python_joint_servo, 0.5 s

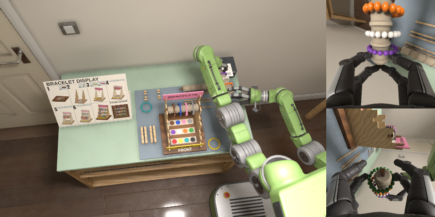R joints -20 4 35 75 84 -79 -37, 556 190 218, 24 94 -23, -2 24 97, 62, tips 19 -39 147, 18 39 147, -18 40 147, -18 -40 147. L joints 14 54 38 15 77 -128 -35, 709 225 228, 15 -48 -87, -21 84 -50, 29, tips 19 22 145, 18 -23 146, -18 -10 144, -18 9 144. Torso joints 671. Base. Camera -45 622 1474, 41 -6 -91, -12 -99 1
right.servo_j([-0.347, 0.075, 0.613, 1.318, 1.464, -1.375, -0.652])
right.gripper.move(0.062)
right.move_thumb(0.019, -0.039, 0.147)
right.move_index(0.018, 0.039, 0.147)
right.move_middle(-0.018, 0.040, 0.147)
right.move_ring(-0.018, -0.040, 0.147)
left.servo_j([0.244, 0.937, 0.655, 0.268, 1.338, -2.242, -0.618])
left.gripper.move(0.029)
left.move_thumb(0.019, 0.022, 0.145)
left.move_index(0.018, -0.023, 0.146)
left.move_middle(-0.018, -0.010, 0.144)
left.move_ring(-0.018, 0.009, 0.144)
torso.move(0.671)
base.move(0.000, 0.000, 0.000)

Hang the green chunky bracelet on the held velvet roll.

right.servo_j([-0.347, 0.083, 0.602, 1.307, 1.461, -1.363, -0.669])
right.gripper.move(0.090)
right.move_thumb(0.019, -0.052, 0.147)
right.move_index(0.018, 0.053, 0.147)
right.move_middle(-0.018, 0.047, 0.147)
right.move_ring(-0.018, -0.050, 0.147)
left.servo_j([0.244, 0.943, 0.651, 0.264, 1.340, -2.244, -0.616])
left.gripper.move(0.014)
left.move_thumb(0.019, -0.008, 0.130)
left.move_index(0.017, 0.017, 0.123)
left.move_middle(-0.018, 0.015, 0.130)
left.move_ring(-0.018, -0.013, 0.133)
